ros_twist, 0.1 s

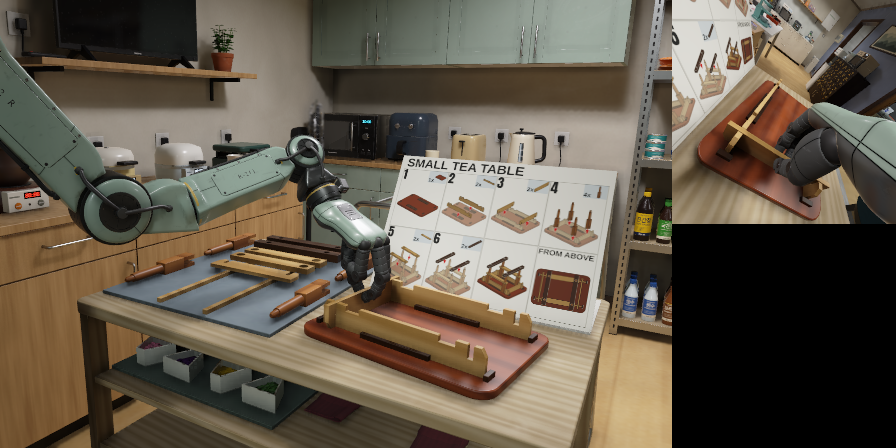R 555 -428 54, -2 -7 -100, -33 -94 7, 3, tips 21 47 147, 30 68 150, 8 70 149, -14 52 68. Base. Camera -320 -729 381, 90 37 -22, 38 -92 2

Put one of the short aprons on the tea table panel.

twist: {linear: {x: 0.000, y: 0.000, z: 0.000}, angular: {x: 0.00, y: 0.00, z: 0.00}}
gripper: {position: 0.000}
thumb: {thumb_x: 0.000, thumb_y: 0.000, thumb_z: 0.000}
index: {index_x: 0.000, index_y: 0.000, index_z: 0.000}
middle: {middle_x: 0.003, middle_y: 0.005, middle_z: 0.010}
ring: {ring_x: 0.000, ring_y: 0.000, ring_z: 0.000}
cmd_vel: {linear: {x: 0.000, y: 0.000}, angular: {z: 0.00}}
